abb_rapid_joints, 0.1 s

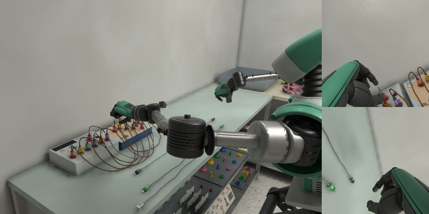R joints 133 75 -122 125 42 -86 36, 504 -399 970, 0 -68 -74, 100 0 0, 11, tips 15 28 125, 15 66 126, 6 43 74, -10 41 66, -22 39 59. L joints 107 42 -105 88 12 -42 97, 754 169 985, 65 -6 -76, -76 -4 -65, 11, tips 15 -29 125, 15 -65 125, 7 -44 74, -10 -40 66, -21 -39 59. Torso joints 195. Base. Camera 9 928 1419, 54 -77 -34, -82 -57 2
T_ROB_R: MoveAbsJ [133.1,75.5,-121.9,124.9,42.0,-86.1,36.3], vmax, fine, tool0;
T_ROB_R: g_MoveTo 11.2;
T_ROB_R: Set_thumb [15.3,28.3,124.7];
T_ROB_R: Set_index [15.3,65.6,125.5];
T_ROB_R: Set_middle [6.4,43.5,73.9];
T_ROB_R: Set_ring [-9.8,40.7,65.6];
T_ROB_R: Set_little [-21.5,39.3,59.3];
T_ROB_L: MoveAbsJ [106.8,42.4,-105.3,88.1,11.6,-42.4,97.1], vmax, fine, tool0;
T_ROB_L: g_MoveTo 10.5;
T_ROB_L: Set_thumb [15.3,-28.9,124.7];
T_ROB_L: Set_index [14.9,-65.1,125.4];
T_ROB_L: Set_middle [6.7,-43.7,73.7];
T_ROB_L: Set_ring [-9.6,-40.4,66.0];
T_ROB_L: Set_little [-21.4,-39.0,59.5];
Set_torso [194.8];
Set_base [0.0,0.0,0.0];

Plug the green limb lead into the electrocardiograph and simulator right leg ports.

T_ROB_R: MoveAbsJ [133.1,75.4,-121.9,124.8,42.0,-86.1,36.3], vmax, fine, tool0;
T_ROB_R: g_MoveTo 11.1;
T_ROB_R: Set_thumb [15.4,28.3,124.7];
T_ROB_R: Set_index [14.7,66.1,124.8];
T_ROB_R: Set_middle [6.3,43.5,73.7];
T_ROB_R: Set_ring [-9.8,41.3,65.1];
T_ROB_R: Set_little [-21.4,38.8,59.7];
T_ROB_L: MoveAbsJ [103.9,45.5,-98.7,96.9,18.5,-59.9,81.9], vmax, fine, tool0;
T_ROB_L: g_MoveTo 10.7;
T_ROB_L: Set_thumb [15.2,-29.0,124.7];
T_ROB_L: Set_index [14.8,-64.8,125.3];
T_ROB_L: Set_middle [6.6,-43.8,73.8];
T_ROB_L: Set_ring [-9.6,-40.4,66.1];
T_ROB_L: Set_little [-21.2,-39.0,59.5];
